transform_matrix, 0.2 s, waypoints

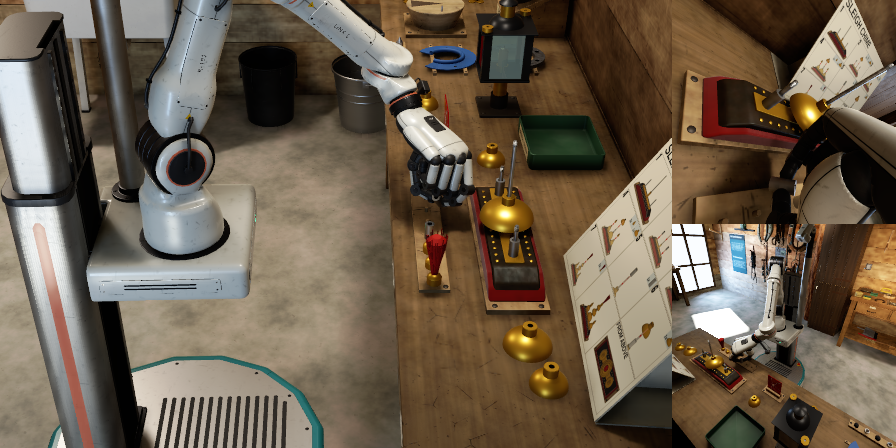R 548 64 38, -7 -25 -97, 76 -64 11, 3, tips 25 48 154, 26 81 157, 9 64 90, -15 61 80, -32 59 73. Base. Camera 325 -1452 1040, 1 82 -57, 100 -2 -1
matrix: 0.647 0.758 -0.075 0.548 0.725 -0.643 -0.248 0.064 -0.236 0.106 -0.966 0.038; gripper: 0.003; thumb: 0.025 0.048 0.154; index: 0.026 0.081 0.157; middle: 0.009 0.064 0.090; ring: -0.015 0.061 0.080; little: -0.032 0.059 0.073
base: 0.000 0.000 0.000

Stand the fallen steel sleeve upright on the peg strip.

matrix: 0.542 0.833 -0.109 0.545 0.769 -0.544 -0.335 0.062 -0.338 0.098 -0.936 0.037; gripper: 0.000; thumb: 0.025 0.051 0.153; index: 0.027 0.077 0.155; little: -0.031 0.059 0.073
